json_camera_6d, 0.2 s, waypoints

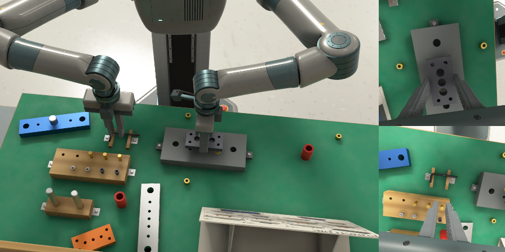R -212 16 1352, 0 56 83, 99 9 -7, 17. L 46 41 1412, 0 55 83, 11 -83 55, 56. Base. Camera 2117, 0 -56 -83
{"right": {"position": [-0.212, 0.016, 1.352], "rotation": [0.114, -0.821, 0.559, 0.994, 0.092, -0.067], "gripper": 0.017}, "left": {"position": [0.046, 0.041, 1.412], "rotation": [-0.994, -0.092, 0.059, 0.109, -0.828, 0.551], "gripper": 0.056}, "base": [0.000, 0.000, 0.000]}

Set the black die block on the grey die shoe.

{"right": {"position": [-0.212, 0.016, 1.352], "rotation": [0.114, -0.821, 0.559, 0.994, 0.092, -0.067], "gripper": 0.017}, "left": {"position": [0.047, 0.044, 1.416], "rotation": [-0.994, -0.091, 0.059, 0.109, -0.827, 0.551], "gripper": 0.046}, "base": [0.000, 0.000, 0.000]}
